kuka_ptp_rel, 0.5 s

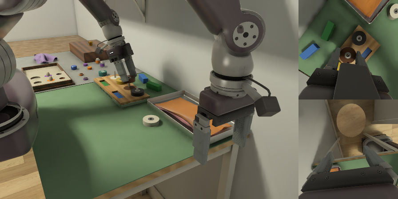R joints 30 36 3 98 1 42 -120, 436 -400 109, 1 1 -100, -100 1 -1, 94. L joints 5 17 51 72 34 37 -93, 509 153 72, 18 -33 -93, -87 -49 1, 49. Torso joints 638. Base. Camera 116 -667 398, 46 78 -43, 86 -51 -1

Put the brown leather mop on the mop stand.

L: PTP_REL {A1 -0.03, A2 3.45, A3 1.98, A4 -2.26, A5 2.57, A6 -2.58, A7 -3.14}
L: GRIP(39.3)
